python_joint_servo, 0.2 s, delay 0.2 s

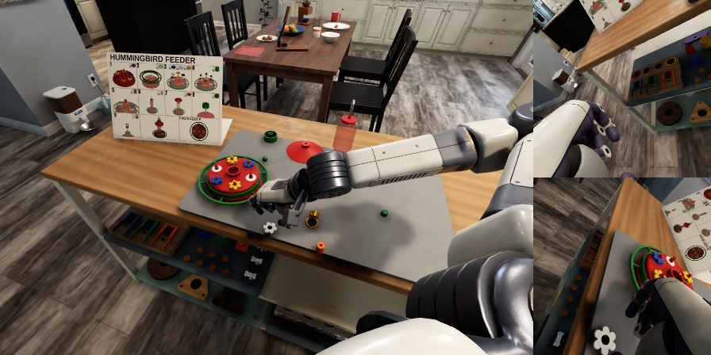R joints 105 80 -126 135 48 -43 48, 424 -254 52, 3 1 -100, 91 42 3, 26, tips 16 19 107, 16 76 107, 6 44 74, -10 40 66, -22 39 60. L joints 61 92 -76 126 72 -36 16, 449 340 76, 8 -4 -100, -90 42 -9, 23, tips 17 -20 106, 16 -73 108, 6 -44 74, -10 -40 66, -21 -39 59. Torso joints 650. Base. Head -33 44. Camera 118 -45 546, 61 -39 -69, -54 -84 0
right.servo_j([1.834, 1.392, -2.196, 2.361, 0.834, -0.757, 0.834])
right.gripper.move(0.026)
right.move_thumb(0.016, 0.019, 0.107)
right.move_index(0.016, 0.076, 0.107)
right.move_middle(0.006, 0.044, 0.074)
right.move_ring(-0.010, 0.040, 0.066)
right.move_little(-0.022, 0.039, 0.060)
left.servo_j([1.069, 1.610, -1.321, 2.194, 1.250, -0.636, 0.274])
left.gripper.move(0.023)
left.move_thumb(0.017, -0.020, 0.106)
left.move_index(0.016, -0.073, 0.108)
left.move_middle(0.006, -0.044, 0.074)
left.move_ring(-0.010, -0.040, 0.066)
left.move_little(-0.021, -0.039, 0.059)
torso.move(0.650)
base.move(0.000, 0.000, 0.000)
head.move(-0.573, 0.761)

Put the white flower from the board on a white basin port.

right.servo_j([1.616, 1.348, -2.123, 2.311, 0.640, -0.701, 0.951])
right.move_thumb(0.016, 0.019, 0.106)
right.move_index(0.016, 0.075, 0.107)
right.move_little(-0.021, 0.039, 0.060)
left.servo_j([1.045, 1.609, -1.301, 2.193, 1.247, -0.633, 0.276])
torso.move(0.651)
